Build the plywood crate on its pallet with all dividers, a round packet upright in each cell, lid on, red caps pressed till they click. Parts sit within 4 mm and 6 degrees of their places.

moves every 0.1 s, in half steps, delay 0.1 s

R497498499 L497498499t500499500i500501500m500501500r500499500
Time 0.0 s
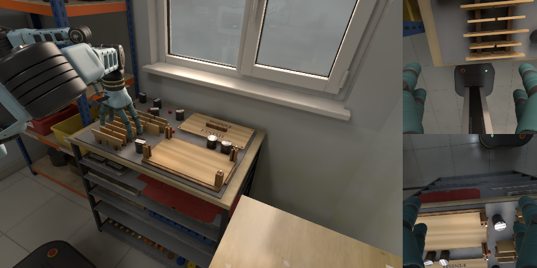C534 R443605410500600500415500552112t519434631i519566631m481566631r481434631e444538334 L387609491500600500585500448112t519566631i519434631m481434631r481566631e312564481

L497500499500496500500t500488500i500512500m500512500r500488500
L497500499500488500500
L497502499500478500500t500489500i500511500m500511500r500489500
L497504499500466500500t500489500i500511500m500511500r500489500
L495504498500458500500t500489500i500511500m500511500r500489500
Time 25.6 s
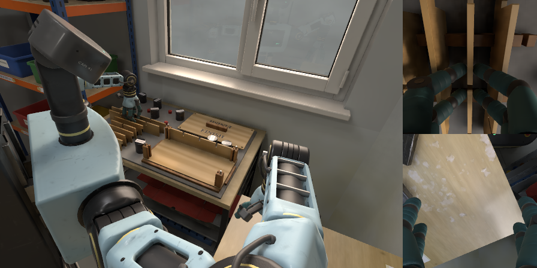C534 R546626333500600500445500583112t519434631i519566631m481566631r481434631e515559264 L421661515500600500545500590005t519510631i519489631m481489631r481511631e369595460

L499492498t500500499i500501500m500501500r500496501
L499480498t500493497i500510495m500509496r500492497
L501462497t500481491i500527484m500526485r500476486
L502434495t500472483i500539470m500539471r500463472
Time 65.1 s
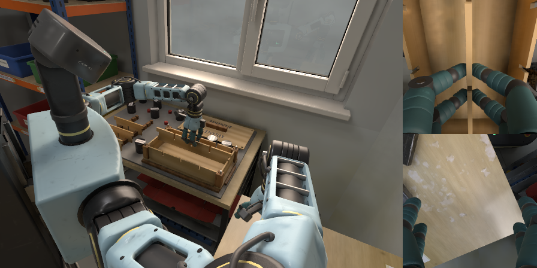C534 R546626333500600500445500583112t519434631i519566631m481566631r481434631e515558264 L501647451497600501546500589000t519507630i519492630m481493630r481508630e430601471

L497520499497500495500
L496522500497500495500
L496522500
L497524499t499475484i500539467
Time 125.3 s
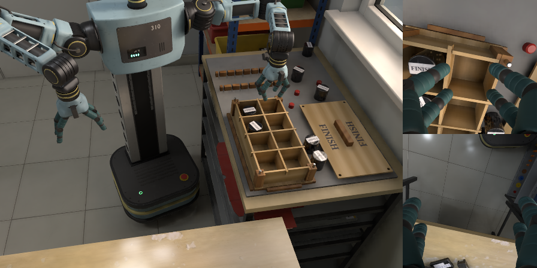C547 R412695437500600500590500543112t519434631i519566631m481566631r481434631e348627478 L572712506499600500592501538045t519530631i519469631m481470631r481530631e569664581

L619498586502458498500e479482552
L614498593502456498500e479488548
L609500598500456498500
L603500603500456498500t500501500
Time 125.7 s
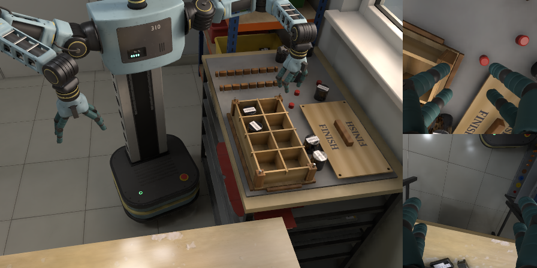C547 R412695437500600500590500543112t519434631i519566631m481566631r481434631e348628478 L592712520499600500580501560045t519530631i519469631m481469631r481530631e565661591

L596500608500456498500
L591500614502456498500
L584500619502454498500
L578500622502454498500
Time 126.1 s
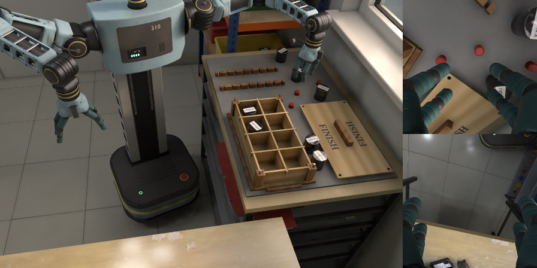C547 R412695437500600500590500543112t519434631i519566631m481566631r481434631e348627478 L608712538499600500563501578046t519531631i519469631m481469631r481530631e561658597

L571498627500454498500e482496526
L564498630500456498500
L556498635500456498500
L549500636502456498500
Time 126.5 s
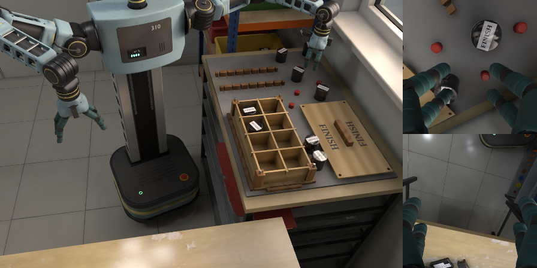C547 R412695437500600500590500543112t519434631i519566631m481566631r481434631e348627478 L621712559499600499540501591046t519531631i519469631m481469631r481530631e558657602

L541498639502456498500
L534498642502458498500
L528498645502458498500
L522498645502460498500e497504508
